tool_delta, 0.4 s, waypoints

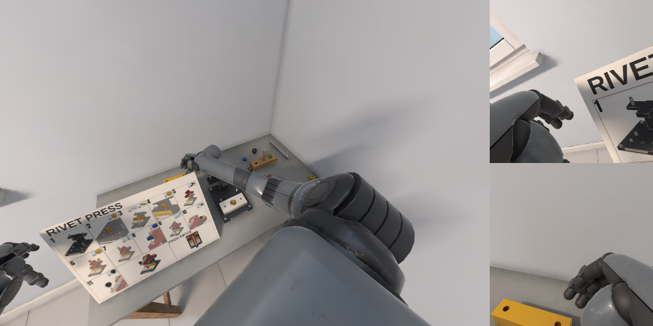R -307 640 552, -52 81 -27, -45 0 89, 44, tips 17 16 123, 26 77 125, 6 77 124, -13 40 67. L -545 491 96, 1 100 1, 82 0 -58, 96, tips 17 13 122, 29 -106 123, 6 -107 125, -18 -107 121. Base. Head -44 47. Camera 1478, 0 73 69, 100 0 0

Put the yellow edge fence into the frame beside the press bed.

R528507519499503500500t500500500i500500500m500500500r500500500 L500500500t500500500m500500500r500500500 B500500500
